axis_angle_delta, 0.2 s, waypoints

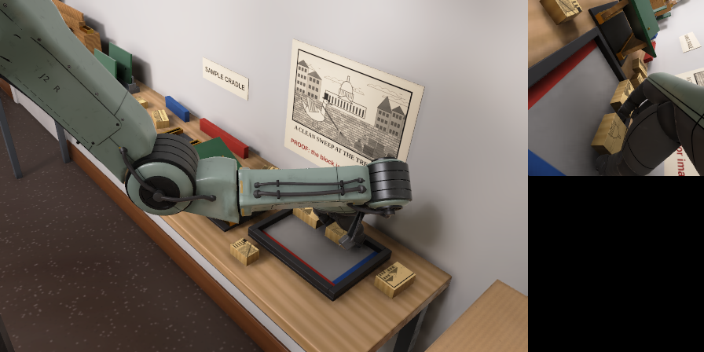R 422 -478 29, 37 -22 -90, 50 87 0, 37, tips 19 17 149, 19 94 150, 8 53 78, -13 51 69. Base. Camera -346 -540 646, 80 25 -55, 32 -95 5

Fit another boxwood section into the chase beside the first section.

position: 0.0 0.0 0.1; rotation: 0.89 -0.45 0.00 1.8; gripper: 3.9; thumb: 0.0 0.0 0.0; index: 0.0 0.3 0.0; middle: 0.0 0.0 0.0; ring: 0.0 0.0 0.0
base: 0.0 0.0 0.0
